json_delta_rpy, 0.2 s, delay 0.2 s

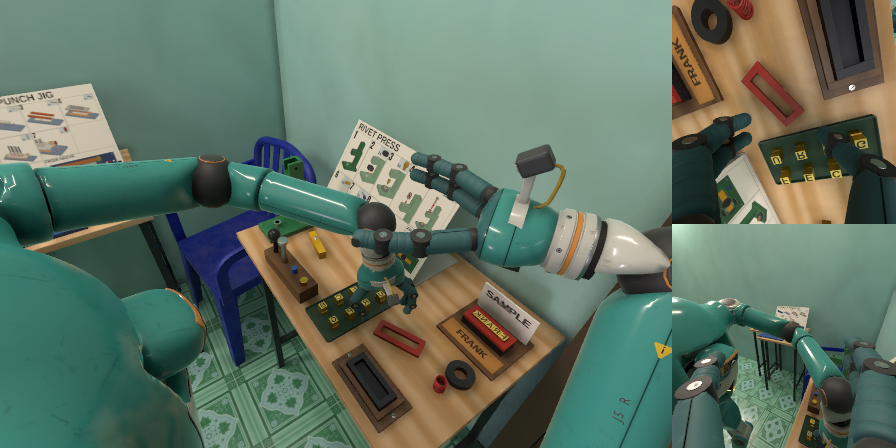R 400 -148 453, -22 97 -7, 97 23 3, 126, tips 0 -75 146, 12 74 147, -12 74 147. L 521 -79 78, 12 -12 -99, -80 58 -17, 71, tips 0 45 145, 12 -44 147, -12 -44 146. Base. Camera 130 -312 670, 56 54 -63, 70 -72 0

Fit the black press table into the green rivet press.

{"left": {"position": {"x": 0.7, "y": -21.7, "z": 0.9}, "rotation": {"roll": -7.6, "pitch": -1.1, "yaw": 8.5}, "grip": 0.57}}
